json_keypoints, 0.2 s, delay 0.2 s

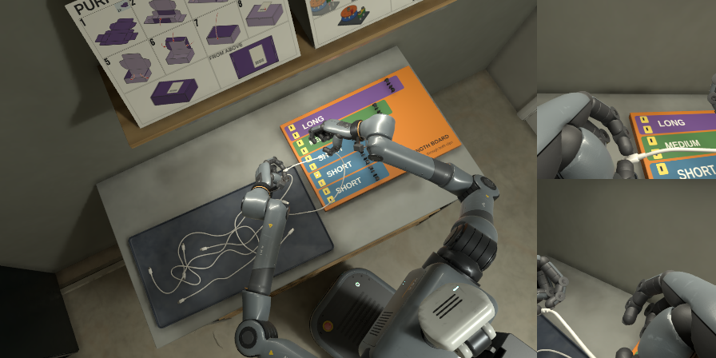R 559 -297 213, 16 55 -82, 99 -14 10, 13, tips 17 26 108, 26 67 109, 6 44 75, -13 40 67. L 603 -170 186, -35 -61 -71, -92 36 14, 0, tips 17 -35 107, 25 -55 109, 6 -45 64, -14 -43 56. Base. Camera 327 151 1508, 22 -19 -96, -78 -62 -5
{"right": {"points": [539.4, -362.7, 311.9, 542.4, -294.5, 211.8, 575.0, -299.2, 215.1], "thumb": [17.4, 25.8, 107.5], "index": [25.8, 66.9, 108.7], "middle": [5.6, 43.9, 75.4], "ring": [-13.1, 40.2, 66.6]}, "left": {"points": [644.0, -96.5, 271.8, 593.3, -166.2, 187.7, 611.7, -173.4, 185.0], "thumb": [17.5, -35.0, 107.0], "index": [24.7, -54.9, 108.8], "middle": [5.6, -45.0, 63.7], "ring": [-13.6, -43.0, 55.9]}, "base": [0.0, 0.0, 0.000]}

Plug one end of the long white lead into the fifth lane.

{"right": {"points": [562.2, -327.8, 268.7, 577.2, -250.6, 176.5, 609.1, -254.1, 184.7], "thumb": [17.4, 25.6, 107.6], "index": [25.6, 67.4, 108.6], "middle": [5.6, 43.9, 75.6], "ring": [-13.1, 40.2, 65.8]}, "left": {"points": [631.4, -112.6, 233.6, 580.0, -194.8, 162.2, 599.2, -201.0, 158.4], "thumb": [19.8, -42.1, 104.9], "index": [23.7, -42.3, 98.4], "middle": [5.6, -45.1, 63.7], "ring": [-13.5, -43.0, 55.9]}, "base": [0.3, 0.0, 0.000]}
